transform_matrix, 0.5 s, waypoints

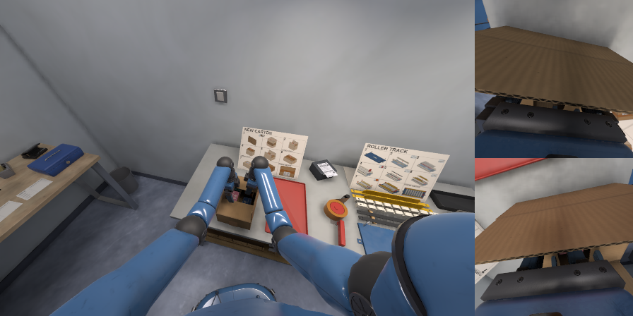R 581 -160 129, 8 15 -99, -90 44 0, 42. L 578 -74 118, -9 -16 -98, 89 -45 -1, 94. Base. Camera 108 -13 882, 69 -12 -72, -17 -99 0
right matrix: -0.436 -0.897 0.076 0.581 -0.883 0.443 0.155 -0.160 -0.172 0.000 -0.985 0.129; gripper: 0.042
left matrix: 0.440 0.894 -0.085 0.578 0.880 -0.449 -0.157 -0.074 -0.179 -0.006 -0.984 0.118; gripper: 0.094
base: 0.000 0.000 0.000

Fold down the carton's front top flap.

right matrix: -0.428 -0.889 0.160 0.557 -0.863 0.455 0.219 -0.174 -0.267 -0.045 -0.963 0.212; gripper: 0.082
left matrix: 0.441 0.894 -0.080 0.579 0.880 -0.448 -0.160 -0.075 -0.178 0.000 -0.984 0.105
